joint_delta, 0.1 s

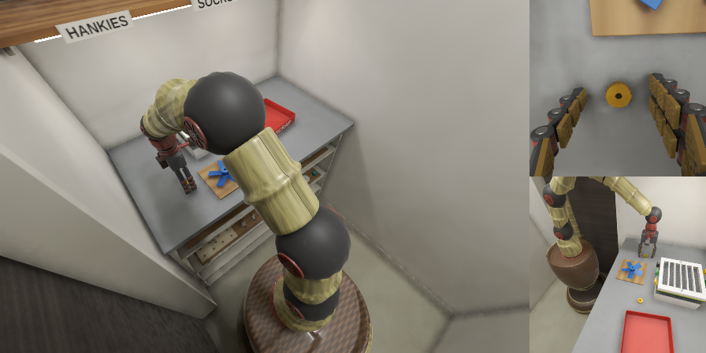R joints -6 11 29 88 0 52 -85, 604 61 824, 0 0 -100, -100 -2 0, 71. Torso joints 29. Base. Camera 33 144 1512, 45 -39 -80, -65 -76 0

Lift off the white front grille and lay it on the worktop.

R501495495500500510499500 B500500500
